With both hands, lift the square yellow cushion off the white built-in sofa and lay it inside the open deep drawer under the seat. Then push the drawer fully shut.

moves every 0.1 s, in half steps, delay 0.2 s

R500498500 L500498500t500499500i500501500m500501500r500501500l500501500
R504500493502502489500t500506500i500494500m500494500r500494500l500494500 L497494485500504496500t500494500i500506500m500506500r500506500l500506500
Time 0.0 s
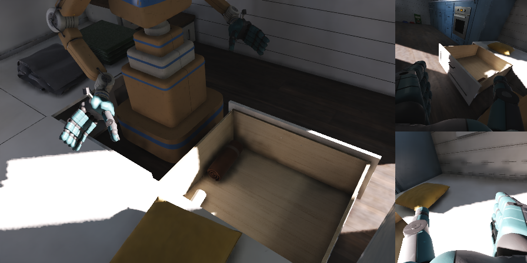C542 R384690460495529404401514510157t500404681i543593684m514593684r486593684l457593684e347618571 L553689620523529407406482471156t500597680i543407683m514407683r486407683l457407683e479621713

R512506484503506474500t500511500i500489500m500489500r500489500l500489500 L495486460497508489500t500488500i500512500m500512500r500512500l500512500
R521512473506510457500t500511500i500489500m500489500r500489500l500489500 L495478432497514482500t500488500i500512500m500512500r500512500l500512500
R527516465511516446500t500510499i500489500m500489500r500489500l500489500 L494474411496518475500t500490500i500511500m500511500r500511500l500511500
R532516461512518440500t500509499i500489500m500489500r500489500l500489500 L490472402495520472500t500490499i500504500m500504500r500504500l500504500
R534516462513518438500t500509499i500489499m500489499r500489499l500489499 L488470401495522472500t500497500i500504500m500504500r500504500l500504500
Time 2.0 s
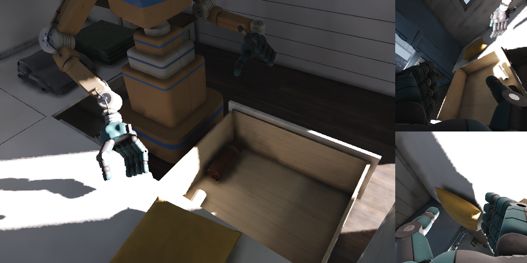C542 R417704427518564425562552559112t500430681i543567683m514567683r486567683l457567683e354623527 L546670541472514405433569529124t500577680i543426683m514426683r486426683l457426683e501649656

R535494472522534450500 L498484439496522470500
R536492470522534450500 L497484438495522472500
R534492469521536452500 L495484437495520472500
R534490469524536451500 L492482430494520471500
R536490470524536451500 L491484428495520469500
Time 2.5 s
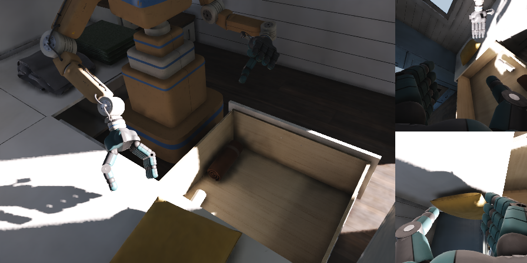C542 R428704417526568432594499535112t500430681i543567683m514567683r486567683l457567683e359622518 L545666522457520412464586537125t500577680i543426683m514426683r486426683l457426683e512647638

R534486469523538453500 L487484423496522470500
R534486469523538453500 L486484420496522470500
R532484468523538453500 L483482414495520472500
R533484466523538453500 L481482410495520472500
R532482465524538454500 L481480406495520469500
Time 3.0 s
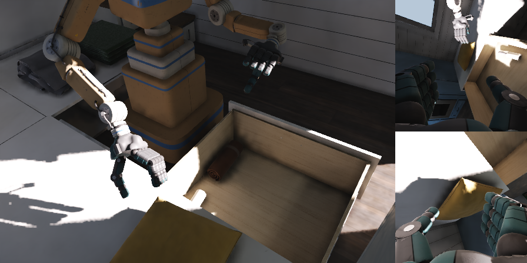C542 R437702409533570436590457499112t500430681i543567683m514567683r486567683l457567683e365622509 L541664502447528420493593537125t500577680i543426683m514426683r486426683l457426683e520640617

R532482465524538454500 L480480403495520469500
R532480465524538454500 L481482410496516475500
R530480464524538454500 L484486428498512480500
R529478462524540454500 L491490456499508486500
R529478462524540454500 L497494485
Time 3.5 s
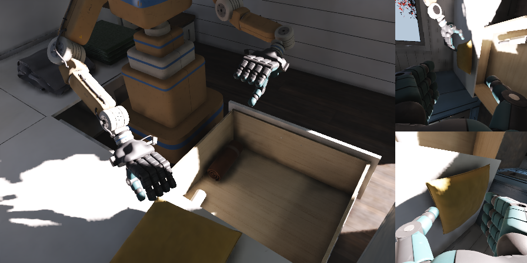C542 R446698398541568439551428454112t500430681i543567683m514567683r486567683l457567683e373622501 L536660477441539429523592531125t500577680i543426683m514426683r486426683l457426683e527624593

R529476462523540456500
R526476460523540456500
R525476457523540456500 L499494502
R522476457523540456500
R521476456523540456500
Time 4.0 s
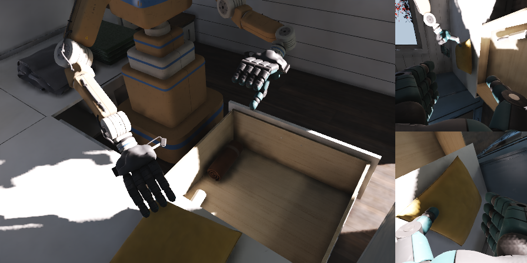C542 R453694387545564438503430429112t500430681i543567683m514567683r486567683l457567683e382621494 L536660476442540429525592531125t500577680i543426683m514426683r486426683l457426683e528622591

R519476455523540456500
R519476455524540454500
R516476456523540456500
R513478461520536461500
R512480468516530468500
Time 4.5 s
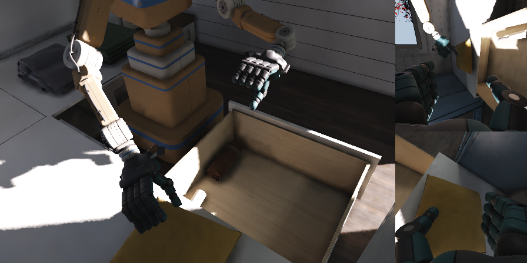C542 R458689374548559435449459424112t500430681i543567683m514567683r486567683l457567683e393620487 L536660475442540429525592531125t500577680i543426683m514426683r486426683l457426683e528622591

R508484482510520478500
R503488495
hold
hold
hold
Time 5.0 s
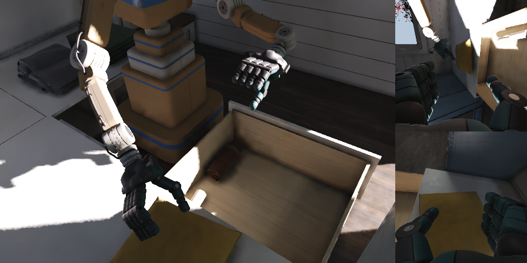C542 R460687369548557433433475430112t500430681i543567683m514567683r486567683l457567683e398618485 L536660475442540429525592531125t500577680i543426683m514426683r486426683l457426683e528622591

hold
hold
L497492505
hold
L497492505
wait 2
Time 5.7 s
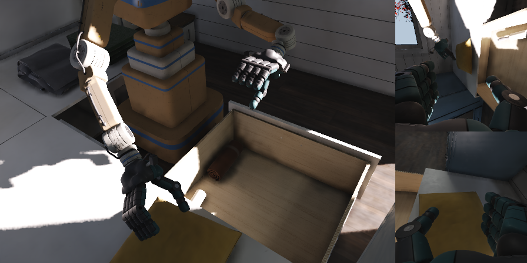C542 R460687369548557433433475430112t500430681i543567683m514567683r486567683l457567683e398618485 L536659476442540429525592531125t500577680i543426683m514426683r486426683l457426683e528622592

hold
R501492505
L498500503
R501490505e505506496 L498506503e507502492
Re499512495 L498512503e506512494
Re494516494 L498516503e506518494
Re492516493 L498518503e506520494
